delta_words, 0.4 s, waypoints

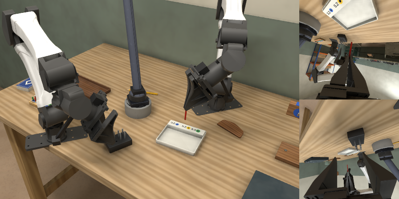R -123 547 637, 68 67 30, -41 1 91, 75. L 116 483 689, -79 59 -18, 24 3 -97, 3. Camera 630, 0 55 83, 100 0 0

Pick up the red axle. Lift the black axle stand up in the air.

R left 29 down 23 away 18 tipaway 1 ccw 7 tipleft 2 L right 0 tipaway 0 close 3
